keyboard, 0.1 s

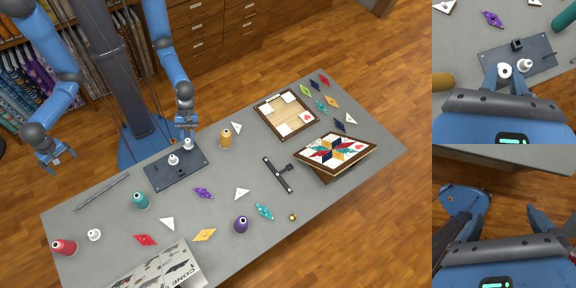R -625 1023 451, 1 100 -7, -60 -5 -80, 94. L -110 1008 551, 2 80 -60, -100 0 -4, 30. Base. Camera 2005, 1 88 47, 100 -1 0

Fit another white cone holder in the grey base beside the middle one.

L> f8 s1 x8
